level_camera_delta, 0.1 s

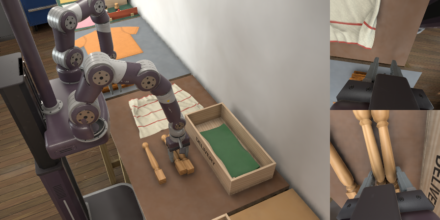R -6 1096 919, 0 100 0, 93 0 37, 60. L -332 1027 1339, 0 100 0, -93 0 -37, 36. Base. Camera 1923, -4 66 75, 100 6 0

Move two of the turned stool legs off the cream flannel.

R501506499500500499460 L500500500500500500500
